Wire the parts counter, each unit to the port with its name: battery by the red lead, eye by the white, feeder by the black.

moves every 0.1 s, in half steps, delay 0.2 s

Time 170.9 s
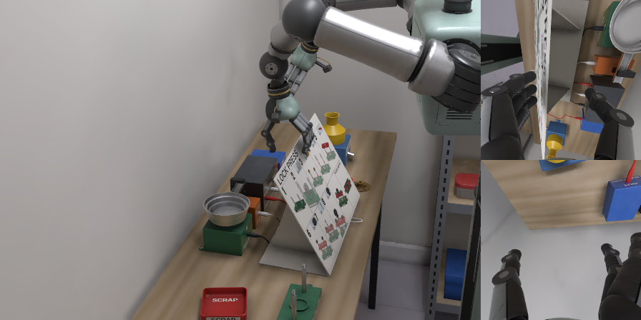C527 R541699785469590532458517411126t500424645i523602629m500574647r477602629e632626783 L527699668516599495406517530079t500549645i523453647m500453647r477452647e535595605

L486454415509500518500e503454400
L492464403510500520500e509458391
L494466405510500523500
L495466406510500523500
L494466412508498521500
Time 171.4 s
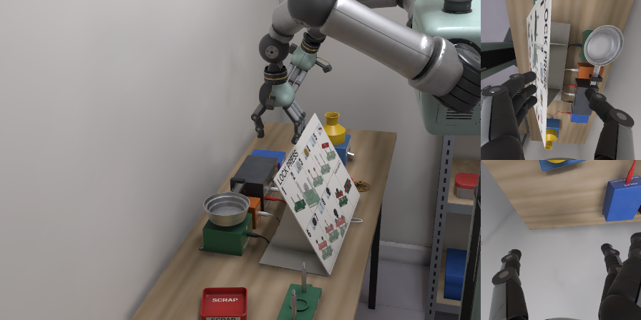C527 R541698785469590532459517411126t500424645i523602629m500574647r477602629e632626783 L520684652501600502405500531079t500549645i523453647m500453647r477452647e537582582

L495472426508498517500
L498480444504500512500
L499488468
L500496490501500502500
L502500499
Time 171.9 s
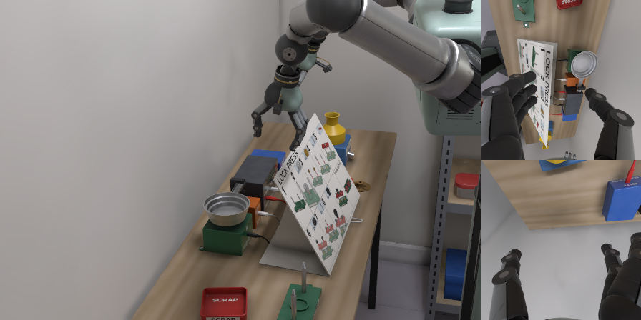C527 R541698785469590532458517411126t500424645i523602629m500574647r477602629e633626783 L518676631483598509406481529079t500549645i523453647m500453647r477452647e543578556

hold
hold
hold
hold
hold
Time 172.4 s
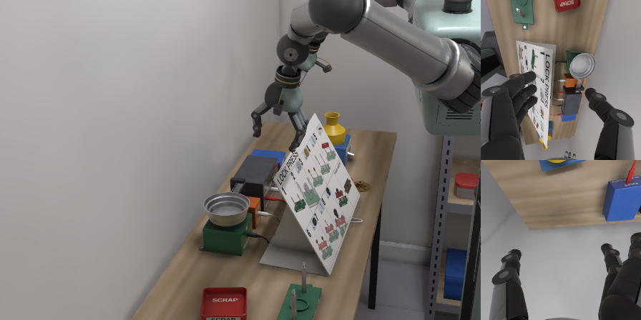C527 R541699786469590532458517411126t500424645i523602629m500574647r477602629e633626783 L517676630482598510406480529079t500549645i523453647m500453647r477452647e544578554

hold
hold
hold
hold
hold
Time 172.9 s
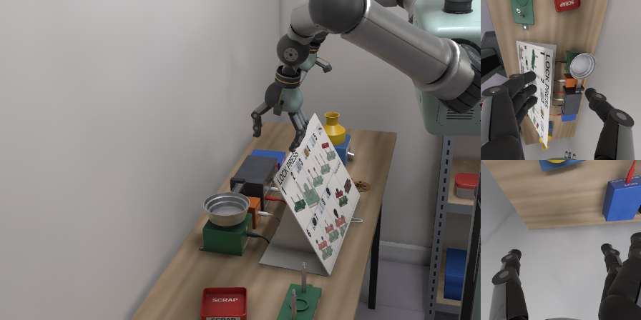C527 R541699786469590532458517411126t500424645i523602629m500574647r477602629e633626783 L517676630482598510406480529079t500549645i523453647m500453647r477452647e544578554

hold
hold
hold
hold
hold
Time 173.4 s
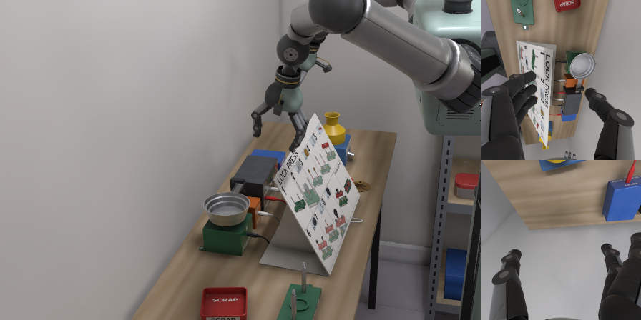C527 R541699785469590532458517411126t500424645i523602629m500574647r477602629e633626783 L517676630482598510406480529079t500549645i523453647m500453647r477452647e544578554

done
